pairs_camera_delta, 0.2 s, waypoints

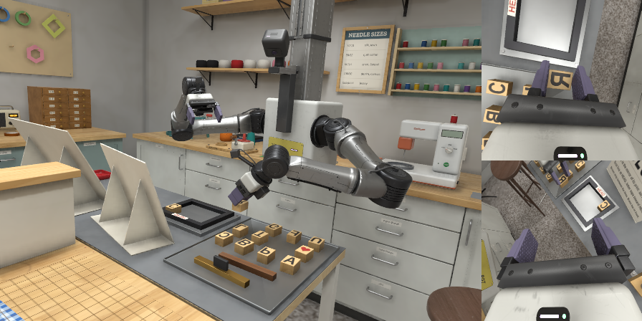R -126 -155 1215, 34 78 -53, -90 11 -42, 94. L -5 110 1015, -59 62 52, 57 -14 81, 41. Base. Camera 409, 6 -98 -20

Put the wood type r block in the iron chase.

R: position x=-1 y=+0 z=+0 | L: position x=-64 y=-9 z=+10 rotation rx=-0.1 ry=+0.4 rz=+0.2 grip=-11 | base forward=+0 left=+0 turn_left=+0.0
